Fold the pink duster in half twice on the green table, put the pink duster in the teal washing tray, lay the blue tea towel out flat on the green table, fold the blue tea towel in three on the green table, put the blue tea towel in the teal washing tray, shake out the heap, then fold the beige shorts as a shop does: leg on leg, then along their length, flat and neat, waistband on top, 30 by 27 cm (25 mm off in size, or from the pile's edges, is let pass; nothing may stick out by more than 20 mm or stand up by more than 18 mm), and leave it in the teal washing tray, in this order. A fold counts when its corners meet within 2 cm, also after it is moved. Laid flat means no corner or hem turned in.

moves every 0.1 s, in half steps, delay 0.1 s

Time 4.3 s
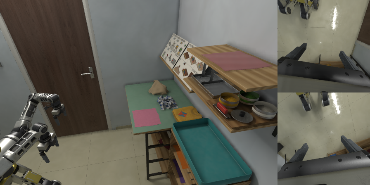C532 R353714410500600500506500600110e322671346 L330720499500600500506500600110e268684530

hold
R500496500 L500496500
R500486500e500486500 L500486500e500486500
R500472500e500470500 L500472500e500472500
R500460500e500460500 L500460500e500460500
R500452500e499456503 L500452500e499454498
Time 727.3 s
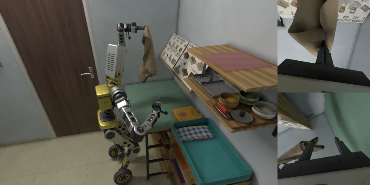C532 R535713543518514597480597490070e490694427 L514568617598509516485483597004e452625643

hold
hold
hold
hold
hold
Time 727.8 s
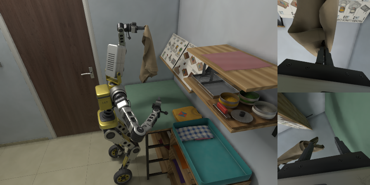C532 R535713543518514597480597490070e490694427 L514568617598509516485483597004e452625643

hold
hold
hold
hold
R501500502
R500496511502500506500
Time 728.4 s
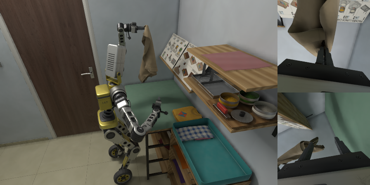C532 R535713543518514597480597490070e490694427 L514568617598509516485483597004e452625643

R499492522504500514500
R497490534504498520500
R497486543506498524500e535518524
R498484546506498528500e539518529
R498484551507498532500e544508531
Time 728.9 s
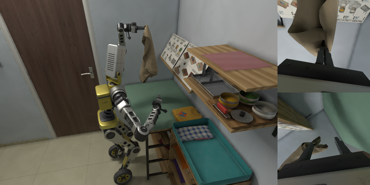C532 R535711552515513598465593493070e496697431 L514568617598509516485483597004e452625643

R496484552507498532500
R496484552507498532500
R498484551507498532500 L500500500
R498486551507498532500
R496486552507498532500
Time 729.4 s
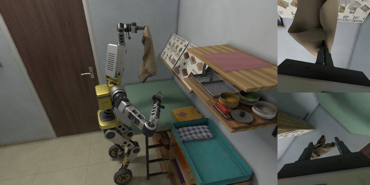C532 R535706566509509599439579498070e509697441 L514568617598509516485483597004e452625644

R494486551506498530500
R496486550505498531500
R496488550503498532500
R496488552503496532500
R494488553503496532500
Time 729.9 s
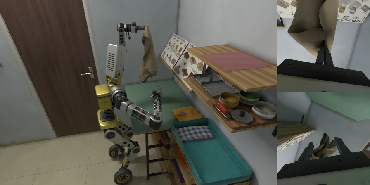C532 R533703580505507600418557500070e520694453 L514568617598509516485483597004e452625644

R494488551503496532500
R494488551503496532500
R494488551503496532500
R494488551503496532500
R494488551503496532500
